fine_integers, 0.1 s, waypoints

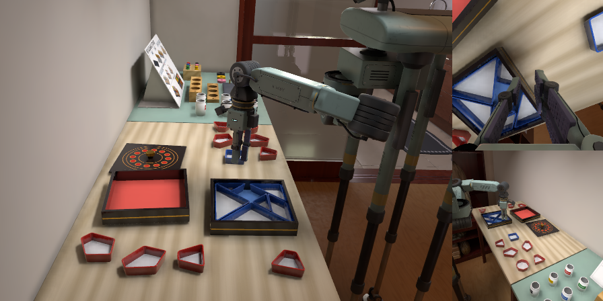R 559 121 103, 4 6 -100, -55 -83 -7, 23. Base. Camera 677 1177 621, -7 -90 -43, -100 6 4
55865,12051,10281,-29445,8799,-320,2297,0,0,0

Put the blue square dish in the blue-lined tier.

55393,4203,9924,-30569,5564,-118,2298,-3,-31,-1
